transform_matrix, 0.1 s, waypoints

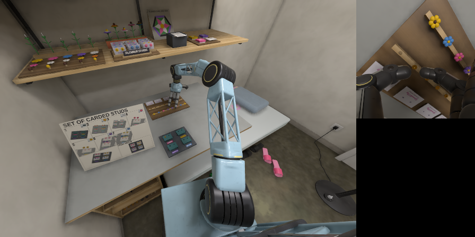R 896 7 813, -6 3 -100, -87 49 6, 14, tips 0 -20 158, 30 119 162, 0 17 160, -30 122 159. Base. Camera 18 186 1496, 67 -15 -72, -22 -98 0
matrix: -0.493 -0.868 -0.055 0.896 -0.870 0.492 0.030 0.007 0.001 0.063 -0.998 0.813; gripper: 0.014; thumb: 0.000 -0.020 0.158; index: 0.030 0.119 0.162; middle: 0.000 0.017 0.160; ring: -0.030 0.122 0.159
base: 0.000 0.000 0.000

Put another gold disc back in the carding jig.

matrix: -0.493 -0.868 -0.055 0.896 -0.870 0.492 0.031 0.007 0.001 0.063 -0.998 0.804; gripper: 0.015; index: 0.030 0.124 0.157; middle: 0.000 0.018 0.160; ring: -0.030 0.125 0.157
base: 0.001 0.000 -0.001
